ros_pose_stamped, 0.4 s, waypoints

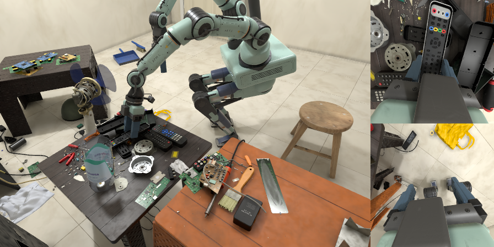R 358 62 560, 0 0 -100, 0 -100 0, 94. L 513 444 460, 26 27 -93, 53 -84 -10, 51. Camera 332 1212 1091, -5 -78 -63, -99 10 -5
right_pose: {position: {x: 0.3583, y: 0.0615, z: 0.5596}, orientation: {x: 1.000, y: 0.000, z: 0.000, w: 0.000}}
right_gripper: {position: 0.0940}
left_pose: {position: {x: 0.5130, y: 0.4438, z: 0.4598}, orientation: {x: -0.946, y: -0.264, z: -0.162, w: 0.097}}
left_gripper: {position: 0.0510}

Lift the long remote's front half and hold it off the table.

right_pose: {position: {x: 0.3634, y: 0.0666, z: 0.5595}, orientation: {x: 0.999, y: 0.046, z: 0.023, w: -0.017}}
right_gripper: {position: 0.0604}
left_pose: {position: {x: 0.5085, y: 0.4412, z: 0.4990}, orientation: {x: -0.946, y: -0.264, z: -0.164, w: 0.095}}
left_gripper: {position: 0.0451}
